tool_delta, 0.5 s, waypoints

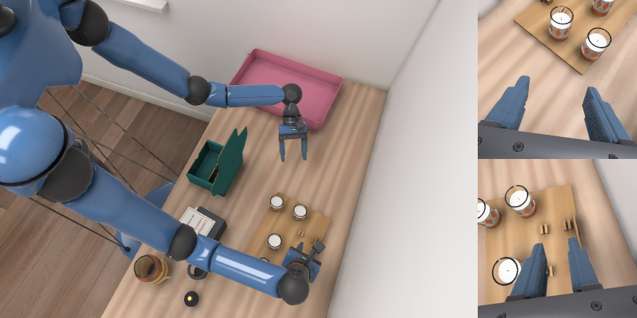R 149 985 184, 29 79 54, 87 2 -50, 28. L 139 993 515, 5 72 -69, -100 4 -3, 66. Base. Camera 1123, -5 89 46, 100 6 0

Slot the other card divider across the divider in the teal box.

R505531499501504495500 L500501499
